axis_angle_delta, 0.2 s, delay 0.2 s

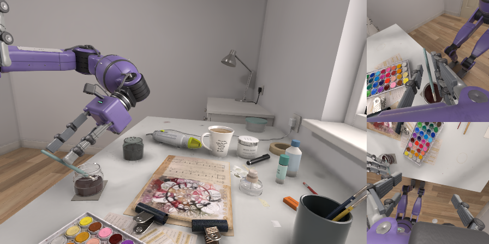R 547 -126 315, 0 0 -100, 0 -100 0, 128. L 524 110 120, -40 -71 -58, -87 50 0, 29. Camera 834 -283 324, -11 96 -26, 99 13 5

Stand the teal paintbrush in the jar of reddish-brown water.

right position: 0.0 0.0 0.0
left position: 0.2 0.4 0.3; gripper: 3.0
